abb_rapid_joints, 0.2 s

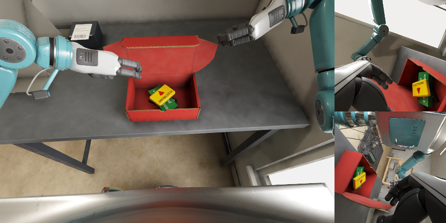R joints 57 30 -15 75 104 -102 -127, 539 -189 1085, 48 67 -57, -79 61 6, 33, tips 15 24 124, 21 71 125, 4 72 125. L joints 41 43 -29 124 81 -67 -52, 440 106 1040, 45 -27 -85, 14 96 -23, 68, tips 15 -5 125, 21 -89 126, 4 -86 125. Torso joints 330. Base. Camera 127 -3 1370, 50 -2 -86, -4 -100 0
T_ROB_R: MoveAbsJ [57.1,30.2,-15.3,74.6,104.3,-102.3,-127.1], vmax, fine, tool0;
T_ROB_R: g_MoveTo 32.6;
T_ROB_R: Set_thumb [15.4,23.8,124.3];
T_ROB_R: Set_index [21.3,71.3,125.3];
T_ROB_R: Set_middle [4.5,71.6,125.2];
T_ROB_L: MoveAbsJ [40.6,42.6,-28.7,123.8,80.7,-67.0,-51.8], vmax, fine, tool0;
T_ROB_L: g_MoveTo 68.0;
T_ROB_L: Set_thumb [15.2,-4.9,124.7];
T_ROB_L: Set_index [20.6,-89.4,125.7];
T_ROB_L: Set_middle [4.3,-86.4,125.4];
Set_torso [330.4];
Set_base [0.0,0.0,0.0];

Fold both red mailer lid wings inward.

T_ROB_R: MoveAbsJ [56.9,31.1,-15.8,73.2,102.8,-103.5,-132.2], vmax, fine, tool0;
T_ROB_R: g_MoveTo 33.7;
T_ROB_R: Set_thumb [15.3,22.2,124.3];
T_ROB_R: Set_index [21.3,70.0,125.2];
T_ROB_R: Set_middle [4.5,71.1,125.2];
T_ROB_L: MoveAbsJ [41.2,43.7,-26.3,117.8,90.8,-68.0,-69.1], vmax, fine, tool0;
T_ROB_L: g_MoveTo 62.0;
T_ROB_L: Set_thumb [15.3,-7.9,124.7];
T_ROB_L: Set_index [20.6,-84.8,125.7];
T_ROB_L: Set_middle [4.3,-82.1,125.5];
Set_base [0.2,0.2,0.0];
